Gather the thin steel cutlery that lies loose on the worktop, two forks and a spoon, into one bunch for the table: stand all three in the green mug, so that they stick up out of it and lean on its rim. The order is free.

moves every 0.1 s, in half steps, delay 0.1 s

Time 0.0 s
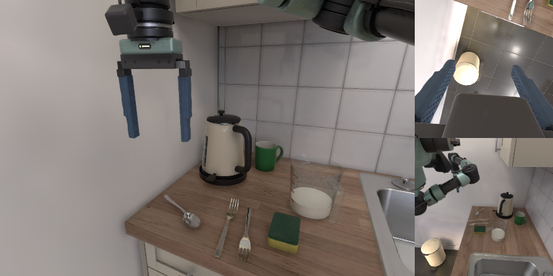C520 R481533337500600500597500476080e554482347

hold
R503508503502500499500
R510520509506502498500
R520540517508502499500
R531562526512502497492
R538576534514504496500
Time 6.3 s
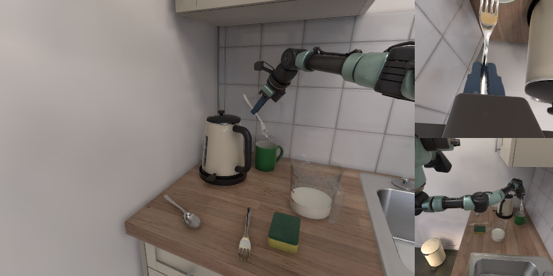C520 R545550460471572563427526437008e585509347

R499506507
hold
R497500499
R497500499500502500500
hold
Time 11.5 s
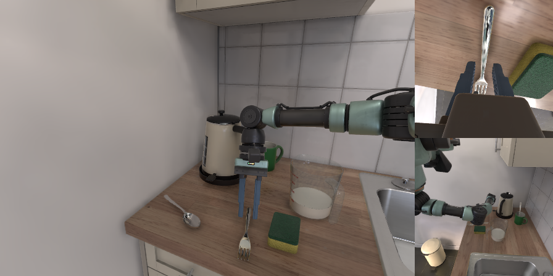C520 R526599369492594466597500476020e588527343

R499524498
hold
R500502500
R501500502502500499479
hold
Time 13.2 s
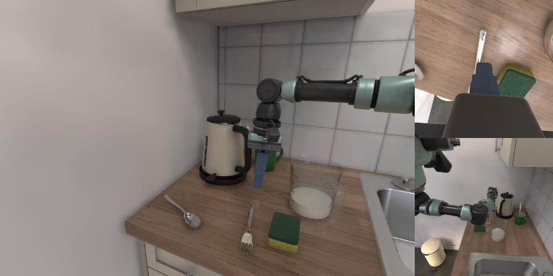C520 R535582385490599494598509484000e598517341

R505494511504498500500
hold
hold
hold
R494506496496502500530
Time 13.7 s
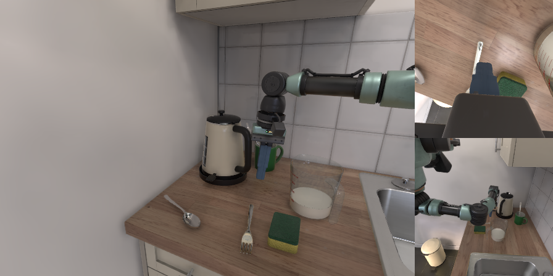C520 R536580388490599498599510486000e600516340

R485516489488504498500
R472532479482506499500
R461546469478506499500
R463558459474508496500
R471562452472510497500
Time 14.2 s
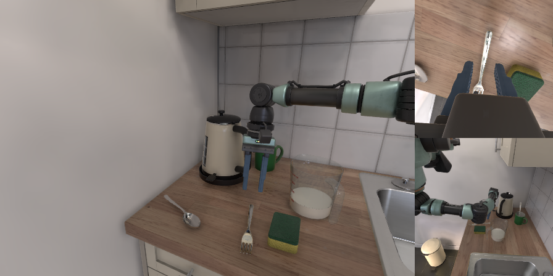C520 R530588383491598483598506481030e593520343

R487560455475508498500
R502554464482506499500e493526494
R506542478491502499500
R505526491496502500500
R501514497
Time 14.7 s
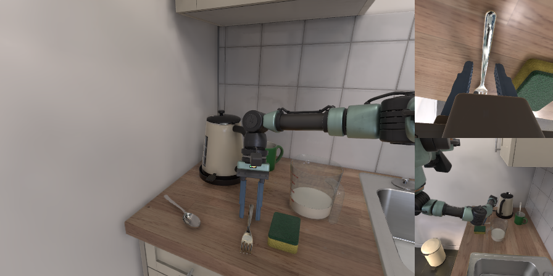C520 R528602373491594467597500475030e587528343

hold
hold
R501498502500500500470
hold
R500500500
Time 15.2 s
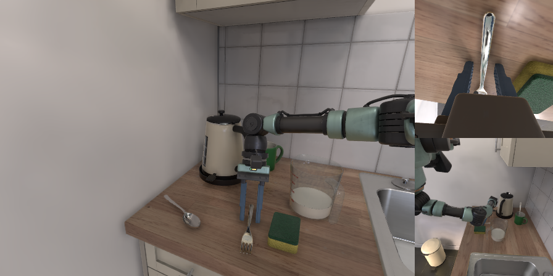C520 R528603373491594467597500474014e587529343

hold
hold
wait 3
R502484504504498500500
R504466509509496501500
R514444527518496501500
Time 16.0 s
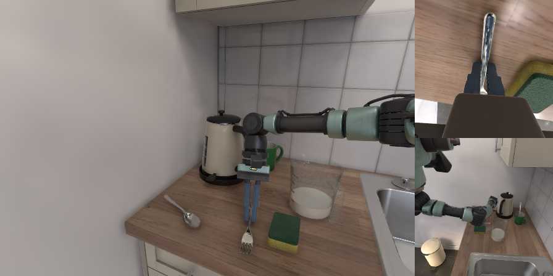C520 R528602374491594468597500475008e587529343

R523430544526496504500
R532424560530494504500e544450490
R538428569534494503500
R539434577534492503500
R539438581534492503500
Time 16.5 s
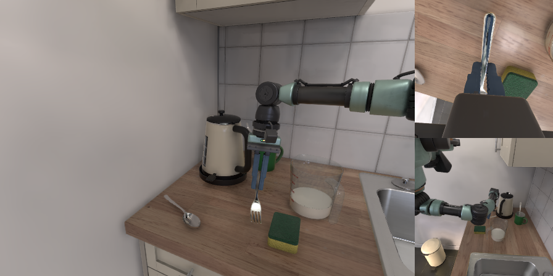C520 R535584387490599492598509481008e597518341

R540440583531490502500e523470488
R537442586531488502500e515468494
R534446590531488502500
R530446591533486501500
R525448594532484499500
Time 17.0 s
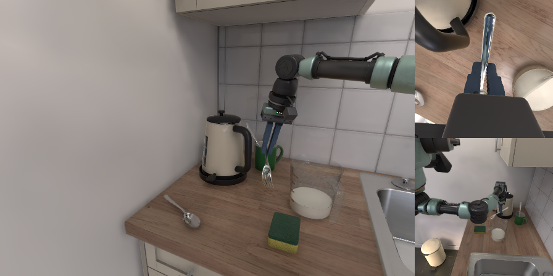C520 R545568410487597521599515495008e602510339

R519452596532484497500e488486507
R515454600532484499500e481486512
R514456603534482498500
R509460603536480498500
R506464602536478498500
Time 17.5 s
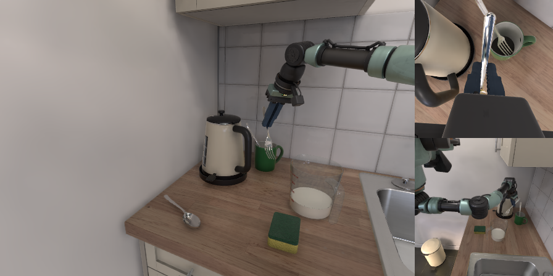C520 R551554437482587546598512515008e598507342

R505472598536478498500
R505482587536480498500
R503496558530486498500
R501504528520490500500
R498504510
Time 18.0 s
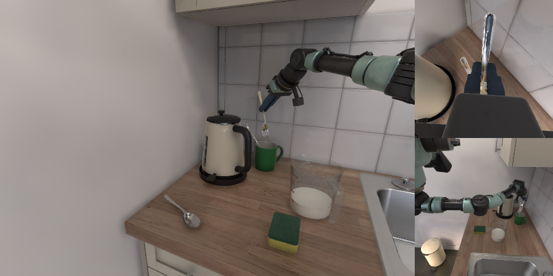C520 R553548461473569567593502535008e590512346

R499502503503498501500
hold
hold
R499514498e505502496
R500532496503500501500e514512492
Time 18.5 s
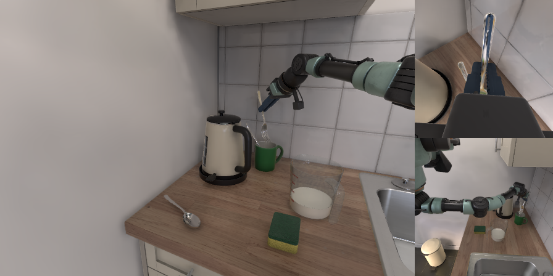C520 R553548462471566569592501538008e590513345

R504556494504500500500
R505578491504500500500
R502580490505500502500
R503568492
R502550495503500501500
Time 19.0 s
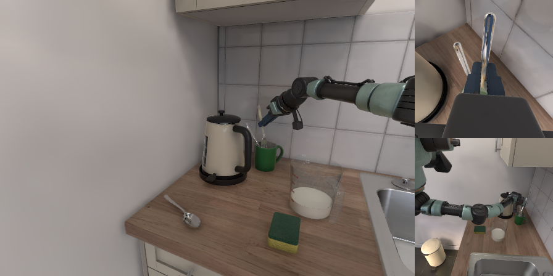C520 R553564460470563572592500538008e593523342

R501532497503500501522
R501516497
hold
hold
hold
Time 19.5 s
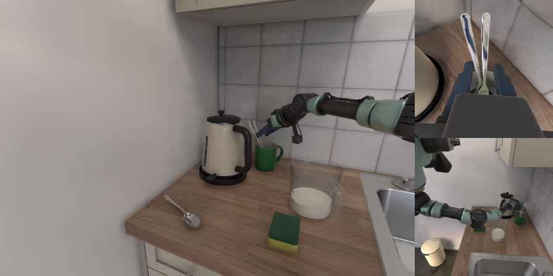C520 R553572459470562573592500538030e593528341

hold
R503492488497500499500
R507486471494498496500e530484489
R508486442488496492500e549480477
R506494417483494490500e556482469
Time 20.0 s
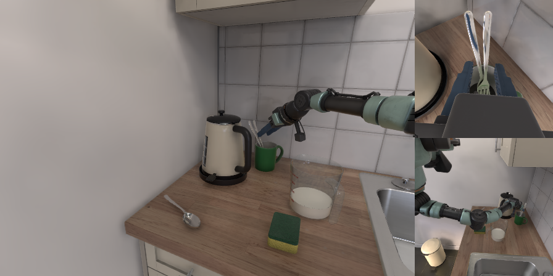C520 R554570455471565570592500539030e597526340

R501502402480492489500e555484466
R495510396477492488500e547484467
R486516395477492488500e537484474
R478520398477492488500e525484483
R465522404477492488500e512486493
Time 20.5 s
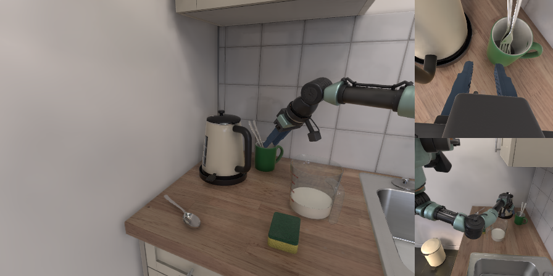C520 R553572428475579555589497545030e611522331

R454524409477492488500e498488505
R440524417477492488500e484488518
R428524429480494489500e468490531
R420524441481496491500e454494539
R414524452483496490500e441496545
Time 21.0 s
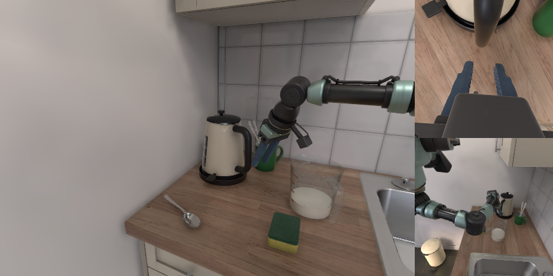C520 R538578405481591537586497551030e609518333

R408522463483496492500e429498548
R407520470483496492500e418498548
R405520477485496491500e411502542
R405518482486498493500e405502536
R404518484486498493500e398500531
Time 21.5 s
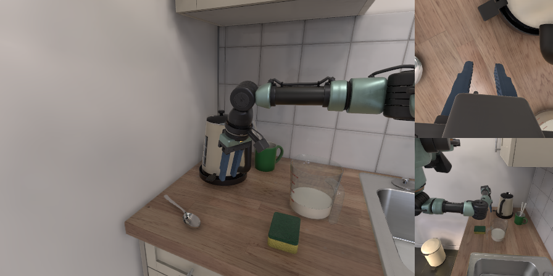C520 R512584396488597522584498554030e588518345

R403518487486498493500
R404520489486498493500
R404522489486498493500
R411522490486498493500
R423522494486498493500
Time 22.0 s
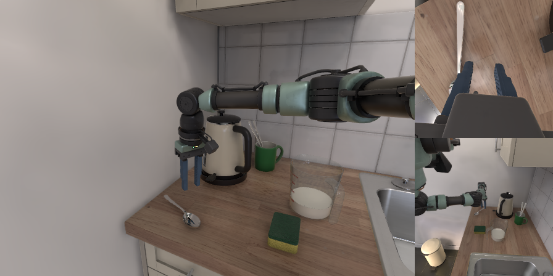C520 R483590393496600507583500556030e550520350

R448520496489498494500
R473518498491498495500
R489512500
hold
hold
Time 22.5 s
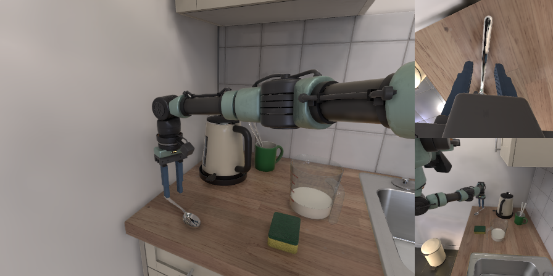C520 R475594392500600499582500557030e534521345

hold
hold
R501508502
R501520502500500500494
R500534500
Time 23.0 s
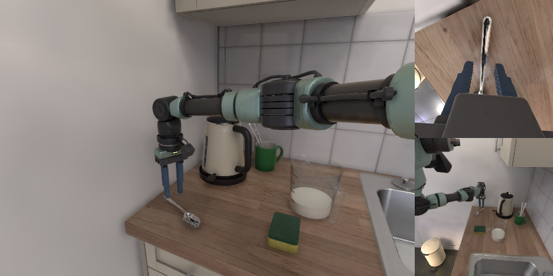C520 R476596392500600500582500557030e534521345

R500542500500500500492
R500536500
R500524500
R500510500
hold
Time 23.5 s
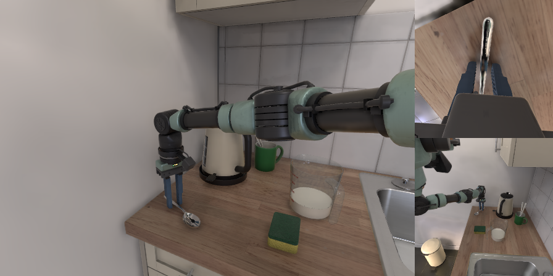C520 R476604392500600500582500557021e531525343

hold
R500500500500500500479
hold
hold
hold
hold
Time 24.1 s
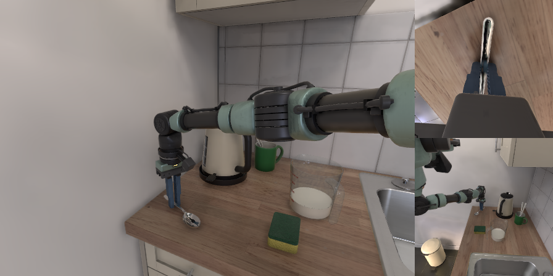C520 R476604392500600500582500557009e531525343

hold
R503484501504502500500e521486513
R508466503507504501500
R523446503511506504500
R536430504515506504500
R549420507519508505500
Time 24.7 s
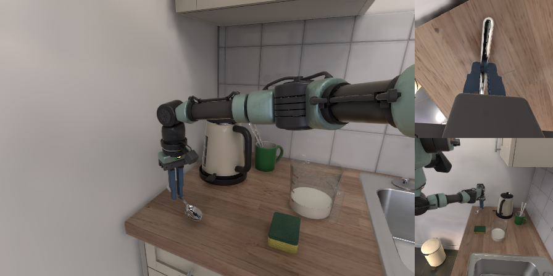C520 R479595393498600507584498554009e541522347

R556418509522508506500
R561420511522508506500e591458509
R565420514521508504500e583456501
R566422517521508504500e585456494
R567426519522508506500
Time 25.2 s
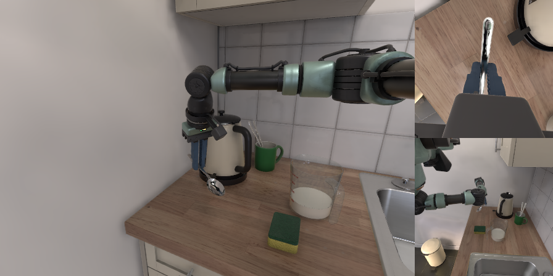C520 R496573396494596529588491546009e567511351

R570426522522510506500
R573428528519510505500
R572434537519510505500
R573440543522510506500e564474472
R576446550522510506500
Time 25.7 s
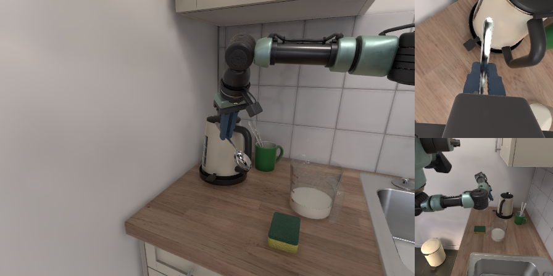C520 R518552405492586550593488535009e592501345

R577454558522510506500
R573464569523510508500
R569474575521512508500e536506478
R565482581521514508500
R563490586523514508500
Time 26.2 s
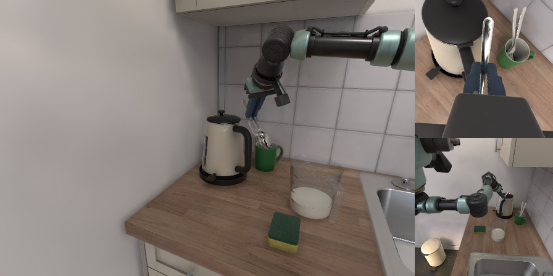C520 R536543422493575566597489523009e602501339

R558498590523512508500
R553504593523512508500e499526503
R546510593524514509500
R542512593524514509500
R539516590524514509500e473536514
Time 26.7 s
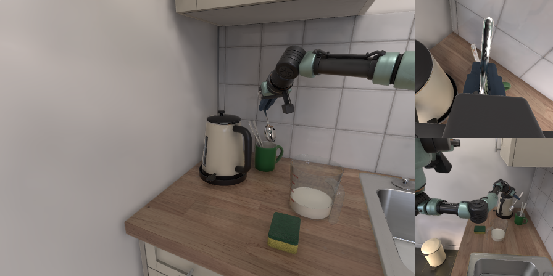C520 R551543448497558581599493509009e603509339

R531520582524514509500
R521522559521512508500
R510520533516508506500
R504510514508504503500
R500504504503502501500
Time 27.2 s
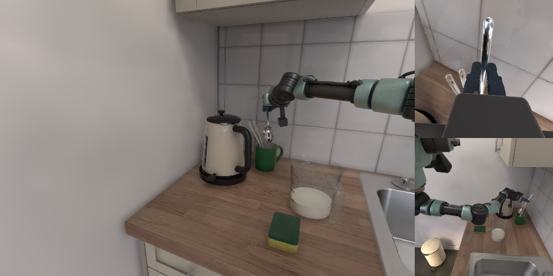C520 R558549464502543590600500498009e596519342

hold
R497500499
hold
R499510498501500502500
R499526498503500501500
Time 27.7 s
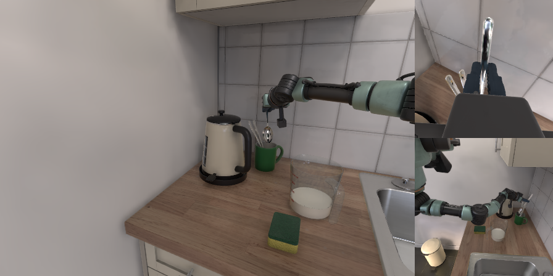C520 R557549464502542591600500497009e595521342

R499550494504500500500
R501570491505500502500e499546487
R499576492505500502500e494546487
R501570491504500500500
R499554492
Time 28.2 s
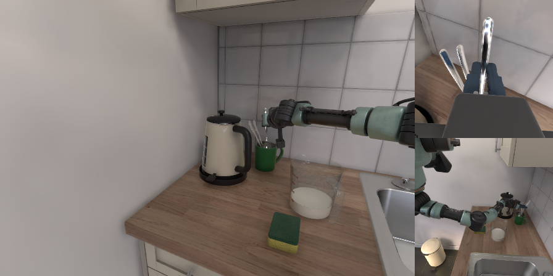C520 R557565462502539592600501497009e594530340

R500536496502502499521
R499518498
R499506498500500500500
hold
hold
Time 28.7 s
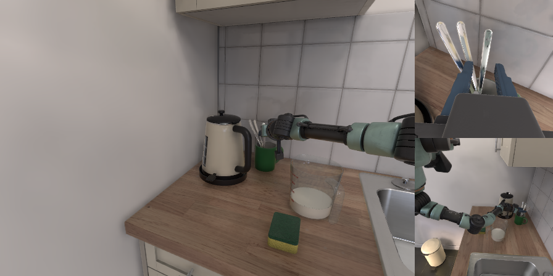C520 R557572461503537593600501497030e593536338

hold
R501490491
R499480478
R499460468498502501500e532484488
R500442459496504502529e537472491
R504432453e542470486
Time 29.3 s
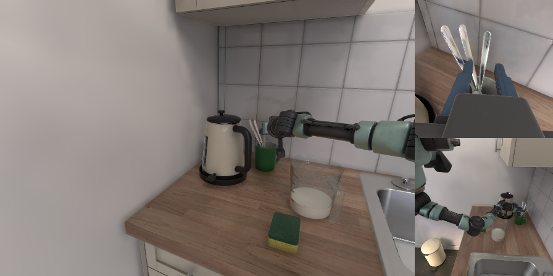C520 R557567457503538592600502496030e597535336

R508432449497502499533
R516442445502498499500
R517454447504496498500
R514470461
R508480477502498499500
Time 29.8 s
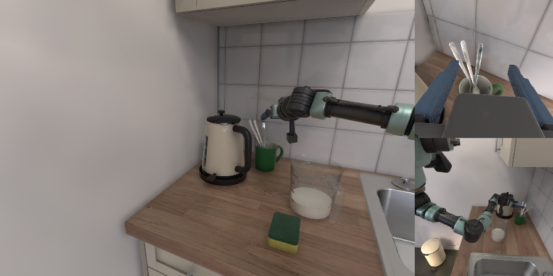C520 R560551443503538592600501496070e609529329

R502490490
hold
hold
hold
hold
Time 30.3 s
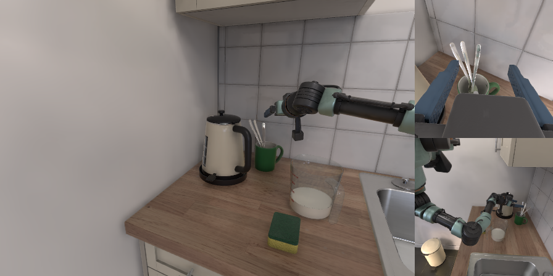C520 R561548440502537593600501497070e612529327

hold
hold
hold
hold
hold
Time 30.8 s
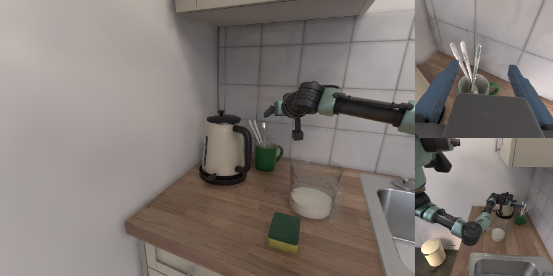C520 R561548440502537593600501497070e612529327

done
